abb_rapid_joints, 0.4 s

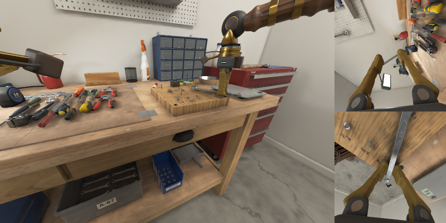R joints 110 61 62 91 99 82 0, 480 -407 51, -4 -2 -100, 45 -89 0, 13. L joints 134 -5 32 141 33 105 -104, 459 131 184, 99 14 0, 0 0 -100, 36. Torso joints 381. Camera 173 -37 172, 82 -36 -44, -40 -92 1
T_ROB_R: MoveAbsJ [110.0,61.1,62.3,90.9,99.0,81.8,0.2], vmax, fine, tool0;
T_ROB_R: g_MoveTo 12.5;
T_ROB_L: MoveAbsJ [133.6,-4.7,32.1,140.6,32.9,105.2,-104.3], vmax, fine, tool0;
T_ROB_L: g_MoveTo 36.0;
Set_torso [381.4];

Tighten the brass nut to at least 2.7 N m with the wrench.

T_ROB_R: MoveAbsJ [109.6,58.7,62.9,86.8,100.1,82.4,-5.0], vmax, fine, tool0;
T_ROB_R: g_MoveTo 0.0;
